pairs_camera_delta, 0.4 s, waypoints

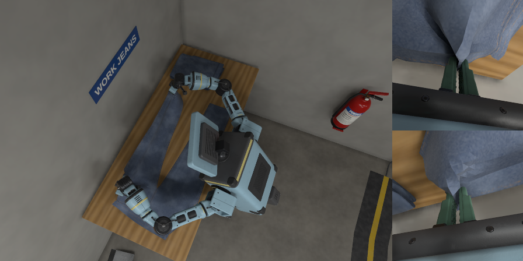R -177 -291 1935, -32 24 92, -48 80 -37, 7. L -466 360 1628, -35 31 88, -31 85 -42, 6. Base. Camera 2562, 0 -43 -90

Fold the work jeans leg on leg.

R: position x=+38 y=+0 z=-33 rotation rx=+0.2 ry=+0.0 rz=+0.1 grip=+1 | L: position x=+33 y=+1 z=-35 rotation rx=+0.7 ry=-0.9 rz=+2.9 grip=-1 | base forward=+0 left=-1 turn_left=+0.0
